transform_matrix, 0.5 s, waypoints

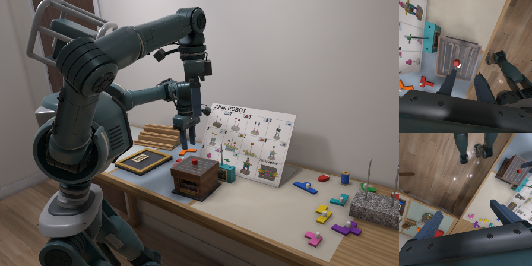R 377 -177 452, 0 0 -100, 0 100 0, 110. L 349 146 213, 1 0 -100, -60 -80 0, 42. Base. Camera 354 -1004 682, 3 94 -35, 100 -6 -6
right matrix: -1.000 0.000 0.000 0.377 0.000 1.000 0.000 -0.177 0.000 0.000 -1.000 0.452; gripper: 0.110
left matrix: 0.800 -0.600 0.007 0.349 -0.600 -0.800 0.000 0.146 0.006 -0.004 -1.000 0.213; gripper: 0.042
base: 0.000 0.000 0.000

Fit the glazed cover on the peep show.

right matrix: -1.000 0.000 0.000 0.377 0.000 1.000 0.000 -0.177 0.000 0.000 -1.000 0.451
left matrix: 0.800 -0.600 0.003 0.341 -0.600 -0.800 -0.001 0.135 0.003 -0.001 -1.000 0.222
